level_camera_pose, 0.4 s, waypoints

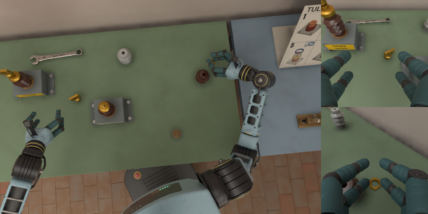R 213 1029 329, -74 48 48, 55 0 84, 14, tips 19 -15 131, 19 15 131, -19 17 132, -19 -16 132. L -407 938 87, -6 67 74, 100 0 8, 70, tips 19 43 131, 19 -43 131, -19 -44 131, -19 44 131. Base. Camera 1127, 0 99 13, 100 0 0
R553757332426548548555500584014t500500500i500500500m500500500r500500500 L398734272494567574600500508070t500500500i500500500m500500500r500500500 B500500500

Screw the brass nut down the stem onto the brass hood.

R530743321421547540545501589014m500496498r500504498 Lt500500499m500501500
